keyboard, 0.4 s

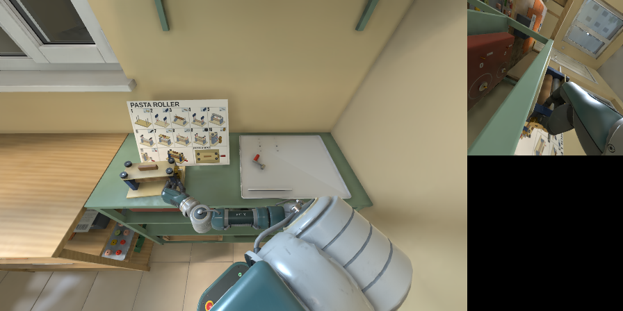R -245 574 333, -20 19 96, -98 -9 -18, 3, tips 15 35 123, 16 62 125, 7 45 63, -10 42 56, -22 42 51. Base. Head -39 50. Camera 619, 0 77 64, 100 0 0

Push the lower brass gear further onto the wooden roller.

> d22 s7 x3 thumb -1 -6 4 index -1 3 3
